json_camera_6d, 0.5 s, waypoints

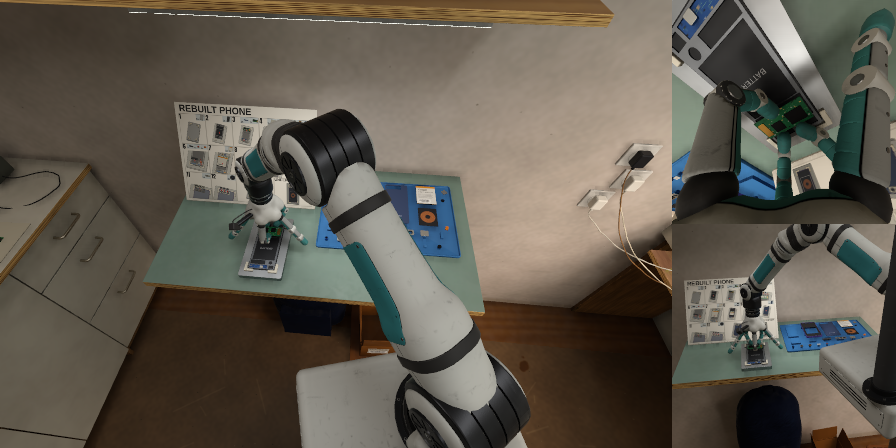R -194 21 979, 0 61 80, 10 -79 60, 30, tips 0 -23 132, 106 -34 136, 13 19 132, -13 19 133, -108 -35 133. Base. Camera 817, 0 -61 -80
{"arm": {"position": [-0.194, 0.021, 0.979], "rotation": [-0.995, -0.079, 0.057, 0.098, -0.792, 0.603], "gripper": 0.030, "thumb": [0.000, -0.023, 0.132], "index": [0.106, -0.034, 0.136], "middle": [0.013, 0.019, 0.132], "ring": [-0.013, 0.019, 0.133], "little": [-0.108, -0.035, 0.133]}, "base": [0.000, 0.000, 0.000]}

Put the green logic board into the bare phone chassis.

{"arm": {"position": [-0.194, 0.024, 0.984], "rotation": [-0.995, -0.079, 0.058, 0.098, -0.792, 0.603], "gripper": 0.030, "thumb": [0.000, -0.024, 0.132], "index": [0.110, -0.035, 0.133], "middle": [0.014, 0.020, 0.132], "ring": [-0.014, 0.020, 0.132], "little": [-0.109, -0.036, 0.133]}, "base": [0.000, 0.000, 0.000]}
